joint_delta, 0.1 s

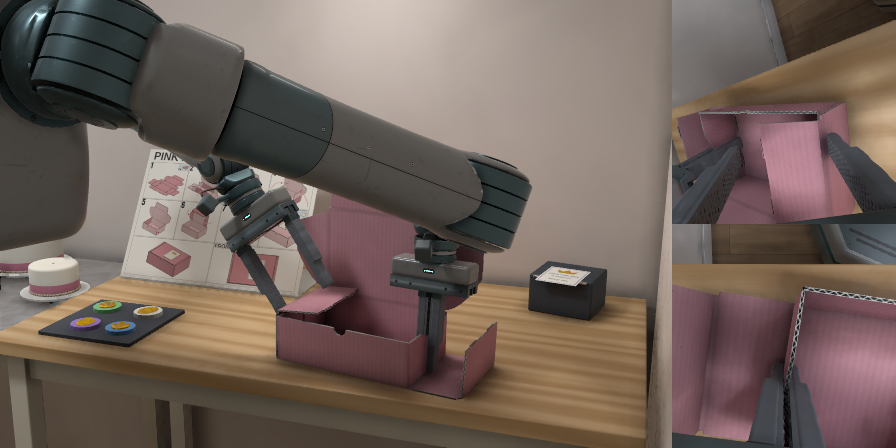R joints 64 31 -81 79 73 -85 34, 639 -211 16, -10 -1 -100, -24 97 1, 3. L joints 83 31 -110 112 66 -35 104, 548 -23 111, 14 -56 -81, -19 79 -58, 93. Torso joints 768. Base. Camera -368 -933 529, 72 66 -23, 67 -74 0

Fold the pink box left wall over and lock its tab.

R494493494489493505499501 L498511489499503519482486 T499 B500500500
